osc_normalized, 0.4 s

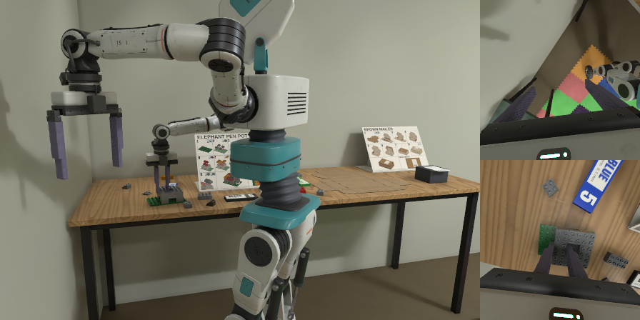R 536 16 835, 3 -2 -100, -58 -82 0, 31. L 186 597 1091, 0 0 -100, 0 -100 0, 128. Base. Camera -468 1055 1257, 50 -85 -20, -86 -51 1

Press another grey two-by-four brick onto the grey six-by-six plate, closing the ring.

[-0.004, 0.001, -0.022, 0.000, 0.000, 0.000, 1.00, 0.000, 0.000, 0.000, 0.000, 0.000, 0.000, -1.00, 0.000, 0.000, 0.000]
